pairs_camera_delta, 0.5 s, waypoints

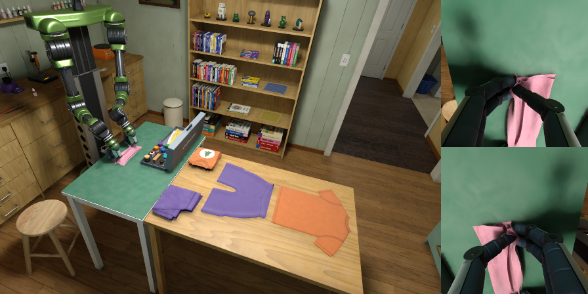R -668 81 1668, -4 81 58, -94 -22 25, 0, tips 0 -5 142, 12 7 144, -12 6 145. L -612 -11 1801, -4 82 58, 94 23 -26, 0, tips 0 5 142, 12 -8 145, -12 -7 145. Base. Camera 1895, 6 -81 -58

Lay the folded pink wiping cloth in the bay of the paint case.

R: position x=+1 y=-4 z=-3 thumb thumb_x=+0 thumb_y=+17 thumb_z=-10 index index_x=+0 index_y=-15 index_z=-7 middle middle_x=+0 middle_y=-15 middle_z=-7 | L: position x=+1 y=-4 z=-3 thumb thumb_x=+0 thumb_y=-17 thumb_z=-11 index index_x=+0 index_y=+16 index_z=-7 middle middle_x=+0 middle_y=+15 middle_z=-7 | base forward=+0 left=+1 turn_left=+0.0
